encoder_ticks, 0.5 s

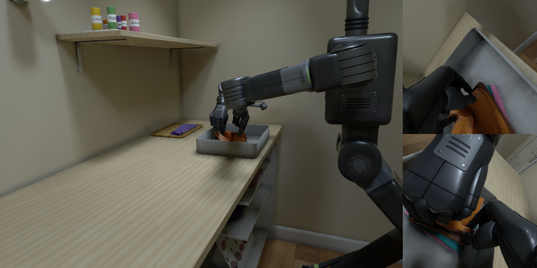R joints 75 45 -83 69 117 -69 -77, 520 -237 859, 0 0 -100, -2 100 0, 0, tips 15 36 125, 17 52 126, 7 45 63, -10 43 56, -22 42 51. L joints 78 -9 -94 70 71 -45 -10, 433 -245 861, 21 0 -98, -2 100 0, 0, tips 14 -44 125, 16 -59 126, 7 -45 63, -10 -43 56, -22 -42 51. Torso joints 295. Base. Camera 77 1053 1191, 38 -89 -24, -92 -39 -2
2906,2565,1103,2839,3379,1258,1173,0,15,36,125,17,52,126,7,45,63,-10,43,56,-22,42,51,2935,1947,980,2843,2860,1533,1933,0,14,-44,125,16,-59,126,7,-45,63,-10,-43,56,-22,-42,51,295,0,0,2048

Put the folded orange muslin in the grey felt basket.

2907,2564,1103,2840,3378,1258,1176,0,18,64,112,22,24,111,7,45,63,-10,43,56,-21,41,51,2935,1949,980,2845,2859,1534,1934,0,18,-69,114,20,-35,115,7,-45,63,-10,-43,56,-21,-41,51,295,0,0,2048
